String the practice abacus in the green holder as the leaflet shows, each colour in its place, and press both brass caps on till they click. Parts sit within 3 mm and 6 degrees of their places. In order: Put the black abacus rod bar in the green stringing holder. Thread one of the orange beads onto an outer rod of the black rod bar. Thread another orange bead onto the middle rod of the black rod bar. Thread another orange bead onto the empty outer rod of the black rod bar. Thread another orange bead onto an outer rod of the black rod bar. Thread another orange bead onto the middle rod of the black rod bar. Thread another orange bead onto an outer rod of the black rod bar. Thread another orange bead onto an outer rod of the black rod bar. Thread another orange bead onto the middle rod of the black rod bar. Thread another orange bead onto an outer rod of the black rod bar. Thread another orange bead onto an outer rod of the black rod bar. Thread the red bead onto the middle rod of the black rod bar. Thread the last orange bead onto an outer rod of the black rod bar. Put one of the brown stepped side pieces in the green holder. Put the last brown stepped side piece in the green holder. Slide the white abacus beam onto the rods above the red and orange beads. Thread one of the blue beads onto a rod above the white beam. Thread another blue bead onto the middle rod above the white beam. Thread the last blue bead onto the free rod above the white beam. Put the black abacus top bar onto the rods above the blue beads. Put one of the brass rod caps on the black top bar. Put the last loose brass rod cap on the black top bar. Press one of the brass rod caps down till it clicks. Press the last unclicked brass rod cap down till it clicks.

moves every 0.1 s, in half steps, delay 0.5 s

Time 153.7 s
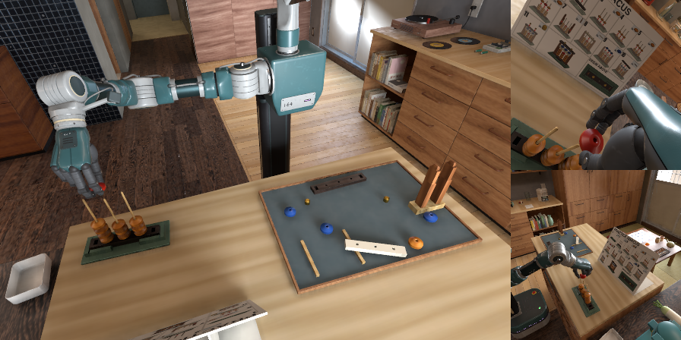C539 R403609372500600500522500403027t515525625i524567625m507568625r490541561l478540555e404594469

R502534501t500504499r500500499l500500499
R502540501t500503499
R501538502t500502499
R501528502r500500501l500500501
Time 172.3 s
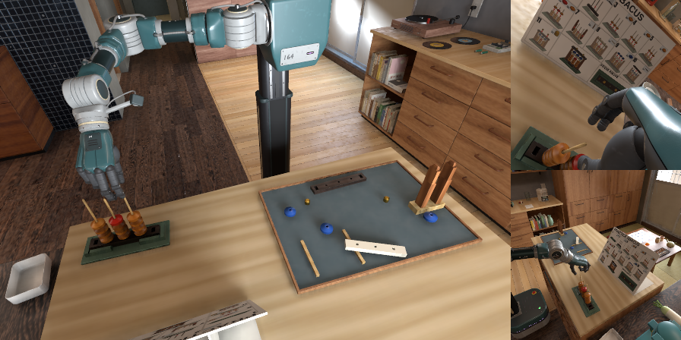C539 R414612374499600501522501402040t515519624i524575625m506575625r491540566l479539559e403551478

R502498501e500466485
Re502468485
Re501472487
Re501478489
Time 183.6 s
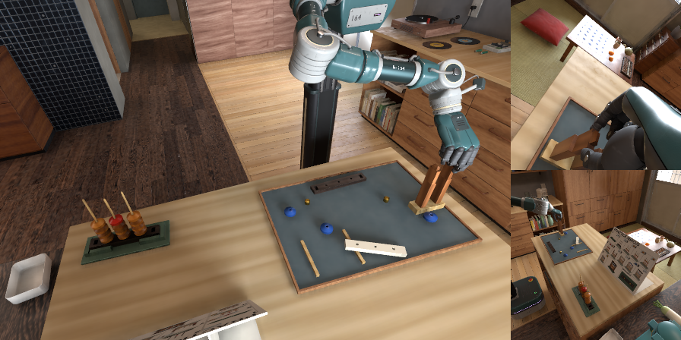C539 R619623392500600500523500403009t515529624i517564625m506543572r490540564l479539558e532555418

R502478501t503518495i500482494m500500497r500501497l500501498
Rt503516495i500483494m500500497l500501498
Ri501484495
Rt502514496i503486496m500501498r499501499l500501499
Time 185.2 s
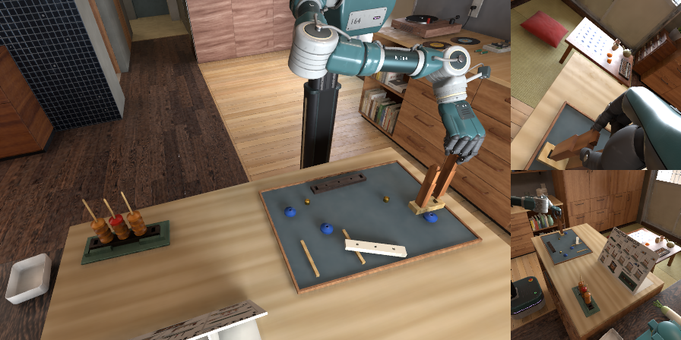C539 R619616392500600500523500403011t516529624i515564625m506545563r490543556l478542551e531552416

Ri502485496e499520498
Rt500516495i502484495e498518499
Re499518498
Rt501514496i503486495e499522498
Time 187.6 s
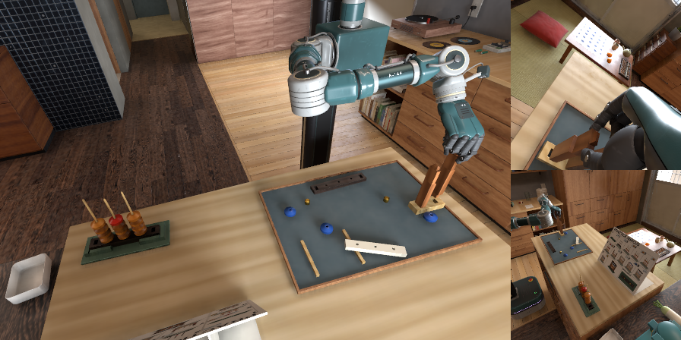C539 R619616392500600500523500403010t515529624i517564625m506545563r490543556l478542551e530577415

R501504504e502516501
hold
Rt502517495i502484495
hold
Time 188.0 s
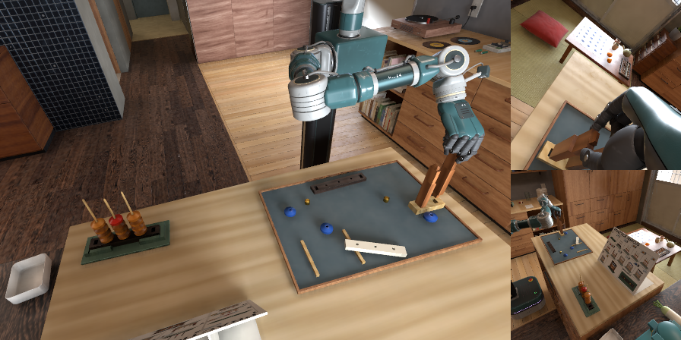C539 R619616392500600500523500403011t516529624i516564625m506545563r490543556l478542551e531580415

hold
hold
R495496520
R485488537
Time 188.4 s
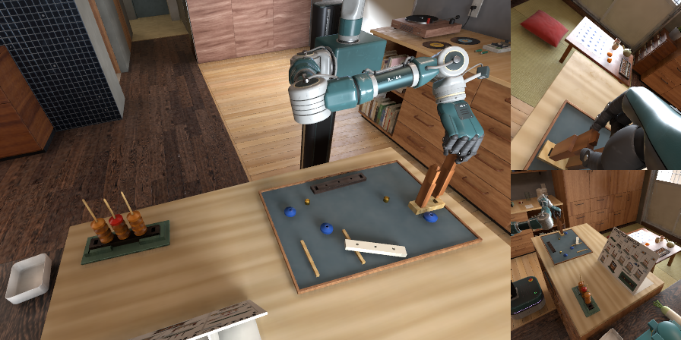C539 R619616392500600500522500403011t516529624i516564625m506545563r490543556l478542551e531582415

R459480548
R431478550t502516495i501485495
R405480541
R393482527
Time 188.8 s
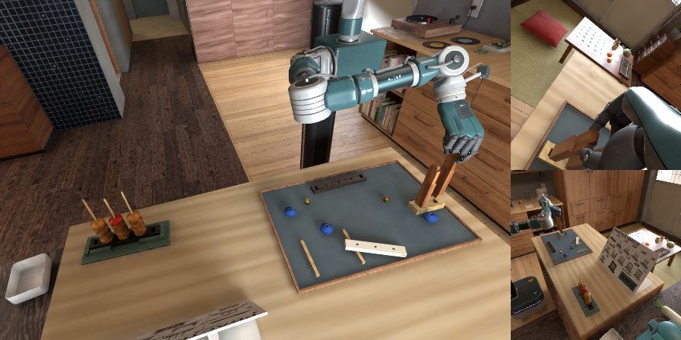C539 R619616392500600500522500403011t516529624i517564625m506545563r490543556l478542551e531582415

R388484516
R388486508501500502500
R388488502e389512557
R387490498e391510570
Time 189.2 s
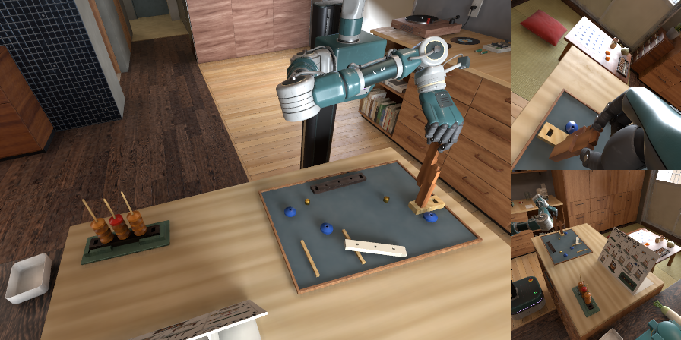C539 R609612401500600500523500403011t516529624i516564625m506545563r490543556l478542551e524581416

R387490496
R388490493
R390492491498500501500
R387492490
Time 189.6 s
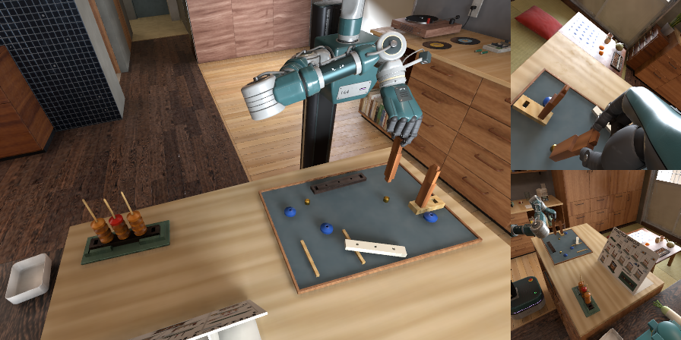C539 R586609404500600500522500403011t516529624i515564625m506545563r490543556l478542551e503583424

R387492490
R389494487
R390494485
R389494483
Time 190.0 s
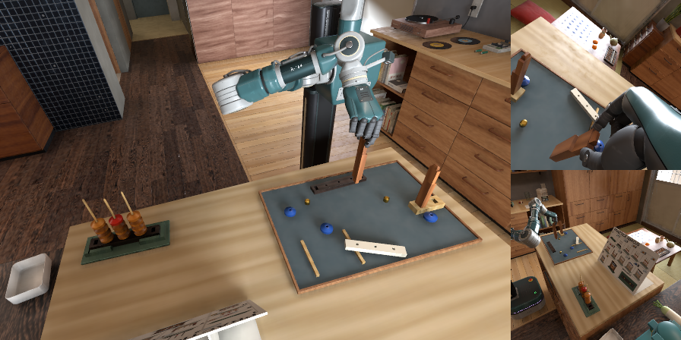C539 R562607402500600500522500403011t516529624i515564625m506545563r490543556l478542551e482586438

R387494481t500516495i502484495
R388496483
R389498483498502501500
R389498481
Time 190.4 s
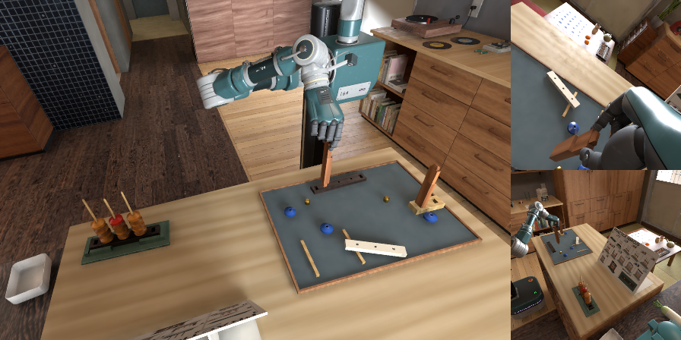C539 R538606399500600500523500403011t516529624i515564625m506545563r490543556l478542551e467591457

R388500479
R390502478
R395504479t501515496i503485495
R403508481
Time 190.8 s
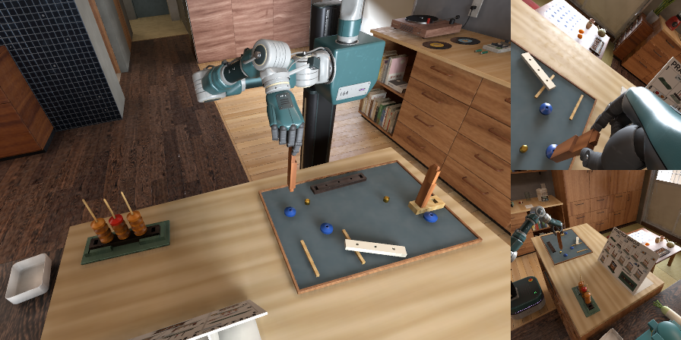C539 R515605395500600500523500403011t516529624i515564625m506545563r490543556l478542551e460593472

R430512486499500502500
R457514493
R483510498t501516495i502484495
R496502501
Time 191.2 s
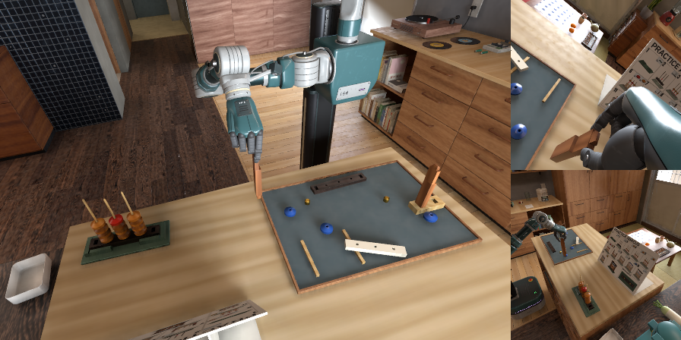C539 R492606390501600500522500403011t516529624i515564625m506545563r490543556l478542551e457594481

hold
hold
Re498508494
hold
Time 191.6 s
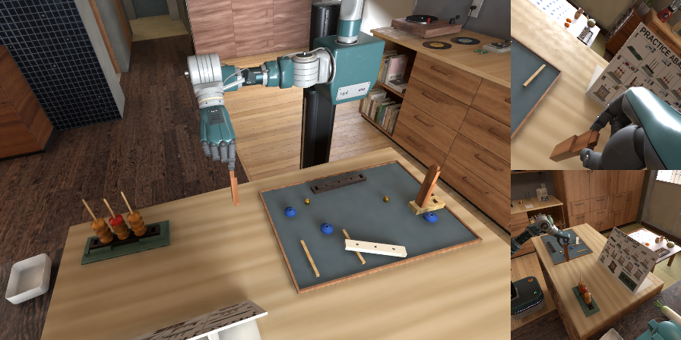C539 R478609387500600500523500403011t515529624i516564625m506545563r490543556l478542551e457593484

hold
hold
B500496500
B499489500
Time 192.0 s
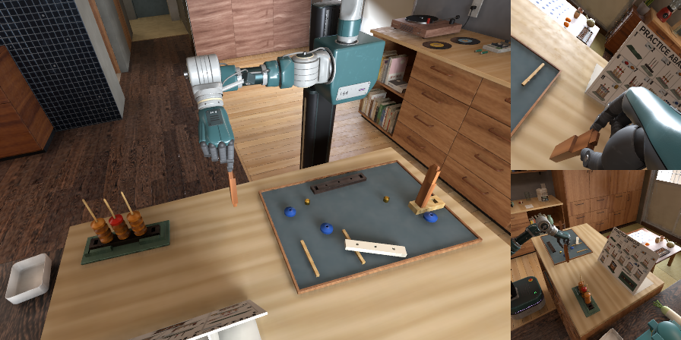C539 R478609387500600500522500403011t515529624i516564625m506545563r490543556l478542551e457593484

B499480500
B498472500
B498465500
B498460501
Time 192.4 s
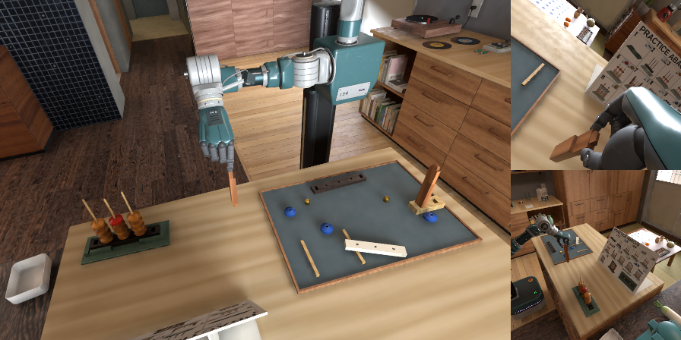C539 R478609387500600500522500403011t515529624i516564625m506545563r490543556l478542551e457595483

B498456500
R502498501 B498454500
B497453500
B497453501
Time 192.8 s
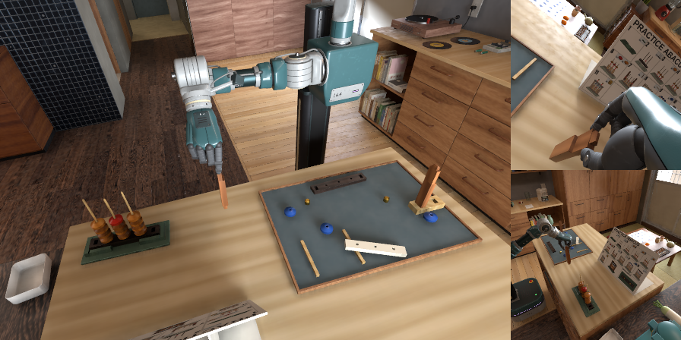C539 R470609385500600500522500403011t515529624i516564625m506545563r490543556l478542551e450595482

B497455500
B498460500
B498465500
B499471501
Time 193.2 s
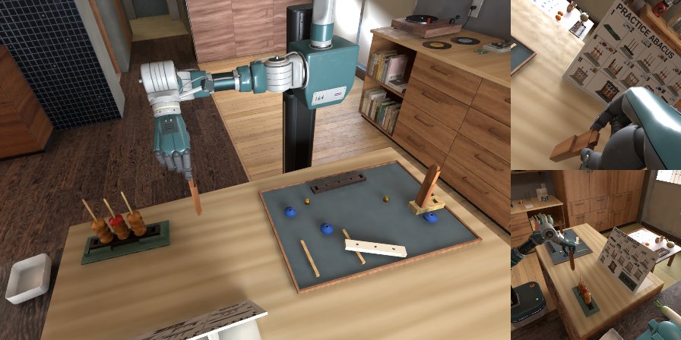C539 R452609380500600500522500403011t515529624i516564625m506545563r490543556l478542551e433595477

B499478500
B499486500
Rt503516495
hold
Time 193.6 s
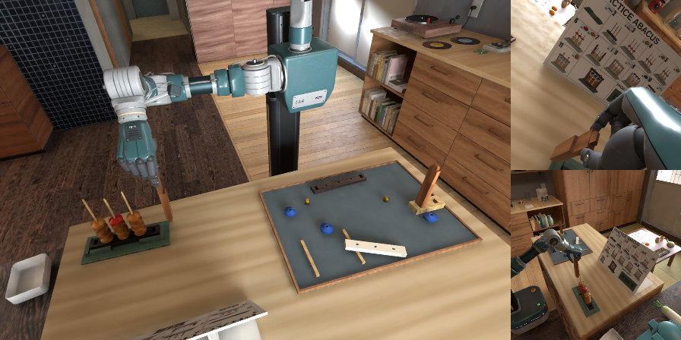C539 R434609376500600500523500403011t515529624i516564625m506545563r490543556l478542551e415595473

hold
hold
hold
hold
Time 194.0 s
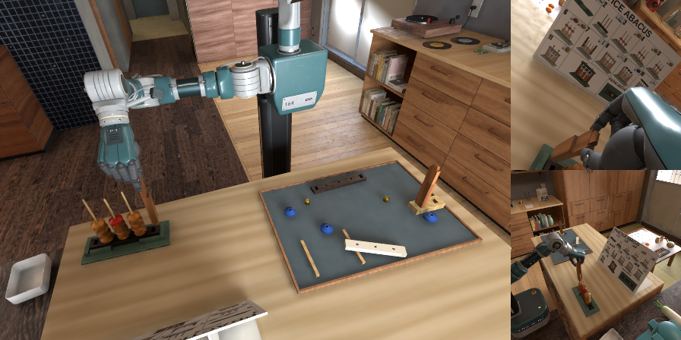C539 R426609373500600500523500403011t515529624i516564625m506545563r490543556l478542551e406595470

hold
hold
R503492487
R500488469
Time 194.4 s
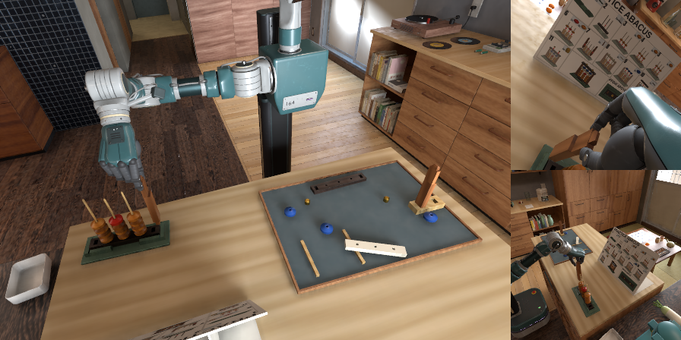C539 R427609374500600500523500403011t517529624i516564625m506545563r490543556l478542551e406595470

R490482447t500516495
R474480435
R452482430
R431486438
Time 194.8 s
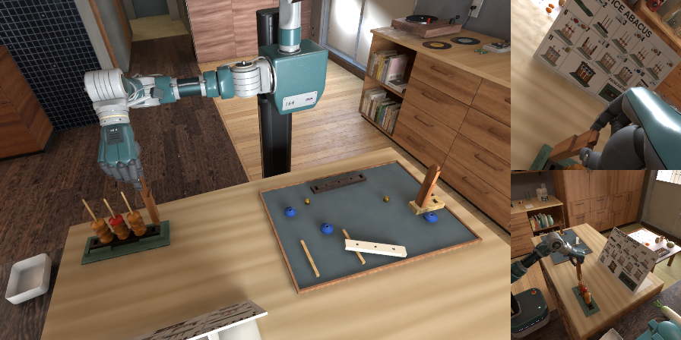C539 R427609373500600500523500403011t517529624i516564625m506545563r490543556l478542551e405595470

R414492453
R406496468498502501500
R401502486
R401508500499502502500
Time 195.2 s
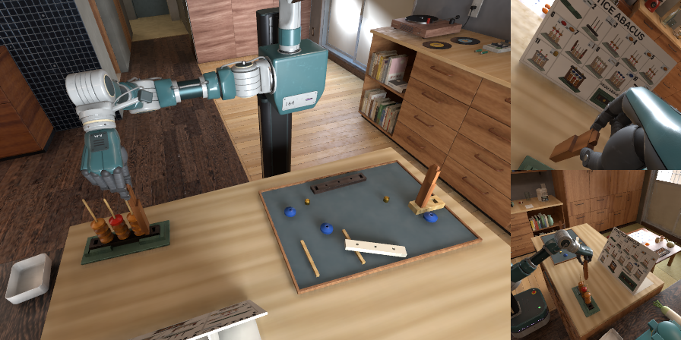C539 R423605362500600500523500403011t516529624i516564625m506545563r490543556l478542551e408594460

R404516522
R412520543
R432522562
R457522570
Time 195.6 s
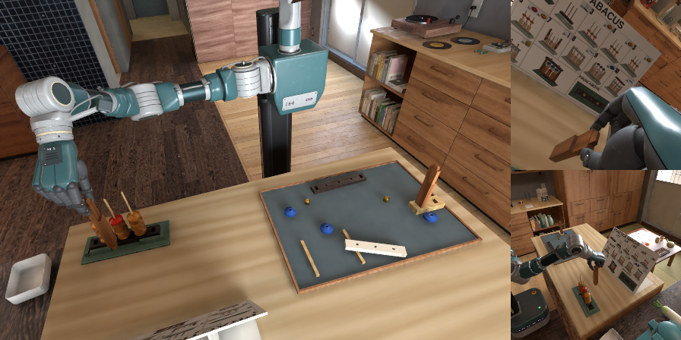C539 R405605352501600500522500403011t516529624i516564625m506545563r490543556l478542551e413592447

R482518561
R496512545
R504506524
hold
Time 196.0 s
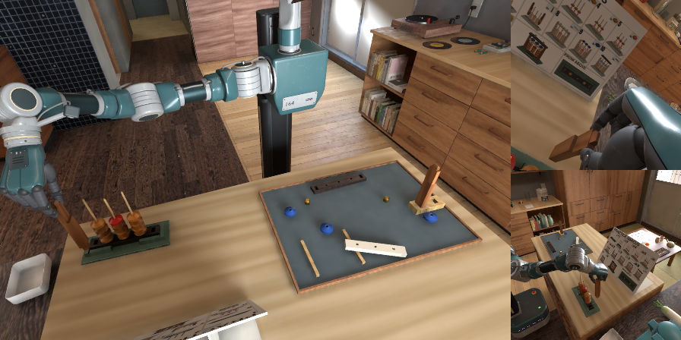C539 R386608357501600500522500402011t516529624i516564625m506545563r490543556l478542551e415591445

hold
hold
hold
hold
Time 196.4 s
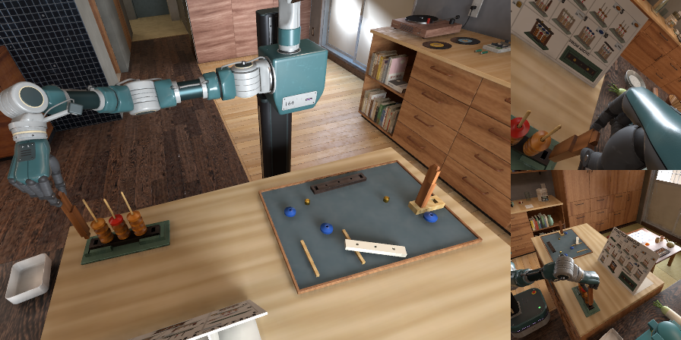C539 R382612367500600500522500402011t516529624i516564625m506545563r490543556l478542551e409593457

R501496504
hold
R503496503
hold
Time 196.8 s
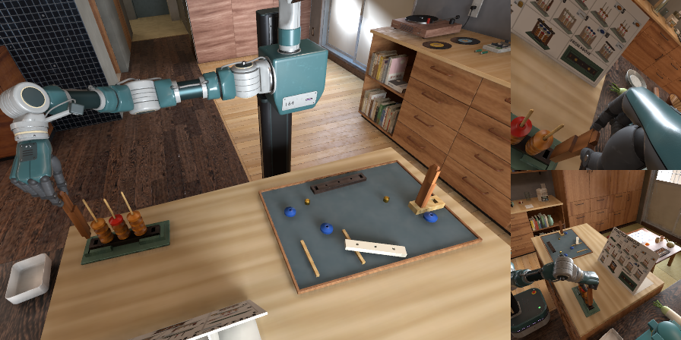C539 R382612368500600500522500402011t516529624i516564625m506545563r490543556l478542551e408593458

hold
hold
R505508505
R509516504
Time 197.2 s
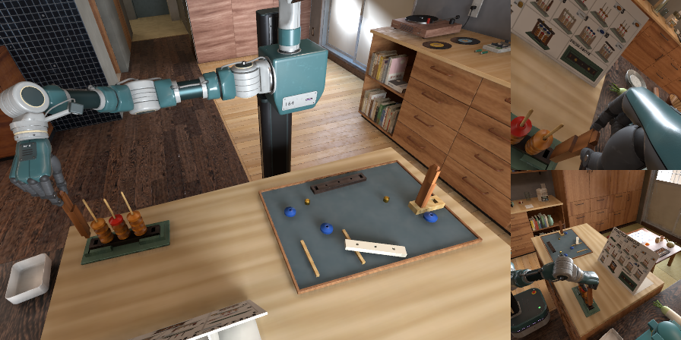C539 R382612368500600500522500402011t516529624i516564625m506545563r490543556l478542551e409593458

R511520503501500498500
R511520503
R509512504
hold
hold
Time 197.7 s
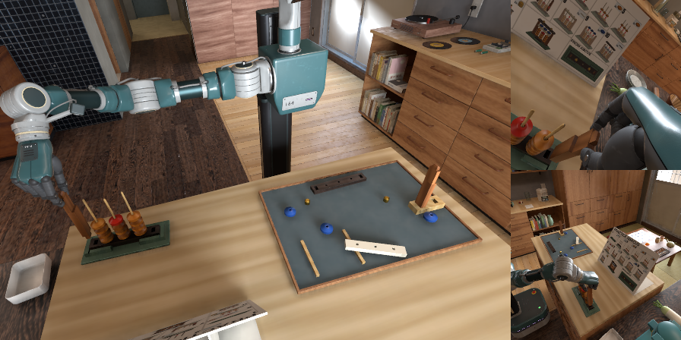C539 R382613368500600500522500402011t516529624i516564625m506545563r490543556l478542551e408593459

hold
R502498499
R501498498
hold
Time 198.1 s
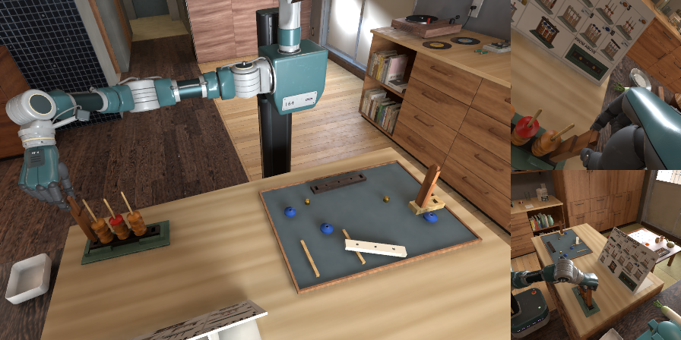C539 R384616368501600500522500402011t516529624i516564625m506545563r490543556l478542551e408593461

hold
hold
R503502503
R503506503
